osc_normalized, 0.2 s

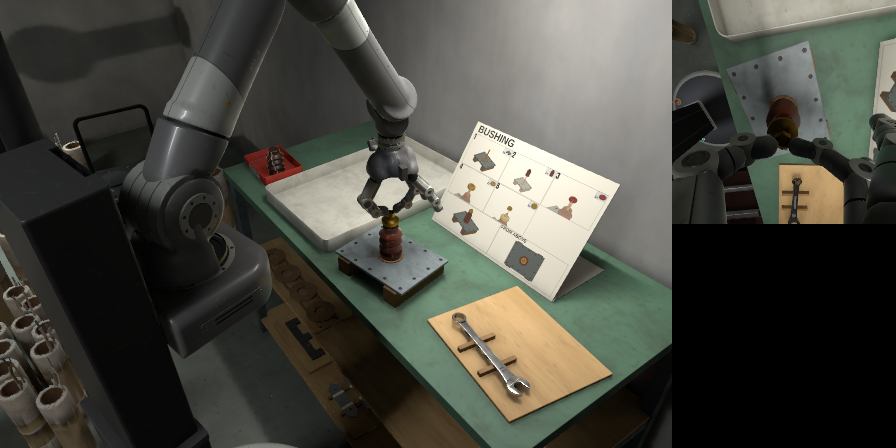R 576 11 183, 0 0 -100, 91 -41 0, 12, tips 0 -20 158, 30 108 169, 0 15 160, -30 108 169. Base. Camera -218 -651 885, 56 60 -58, 70 -71 -6

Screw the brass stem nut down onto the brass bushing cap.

[-0.001, -0.005, -0.001, -0.010, -0.004, -0.659, 1.00, 0.000, 0.000, 0.000, 0.000, 0.000, 0.000, 0.000, 0.000, 0.000, 0.000, 0.000, 0.000, 0.000, 0.000, 0.000]
